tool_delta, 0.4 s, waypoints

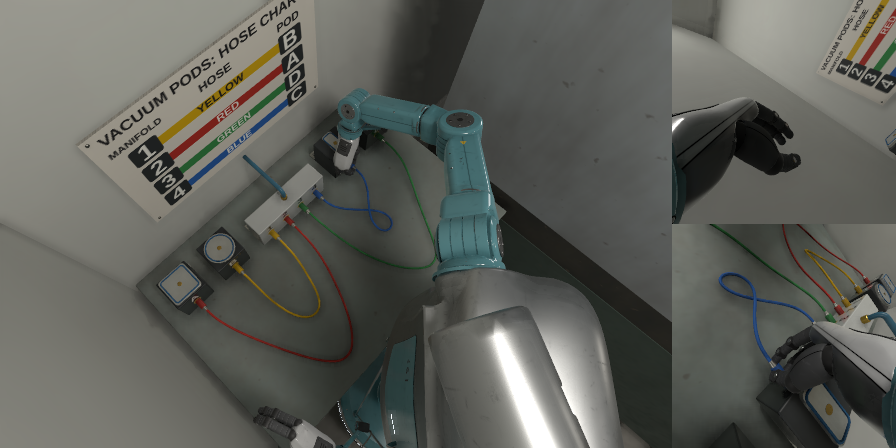R 48 1128 608, 17 95 25, -48 30 -82, 7, tips 18 37 124, 27 60 126, 2 58 126. L -125 911 -55, -87 39 28, 29 89 -34, 25, tips 15 -26 124, 24 -67 126, 6 -67 125. Base. Camera 1181, 0 94 35, 100 -1 0

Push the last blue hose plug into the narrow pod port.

R501502500500500500514t498491500i498507499m504508499 L500500500t500500500i500500500m500499500
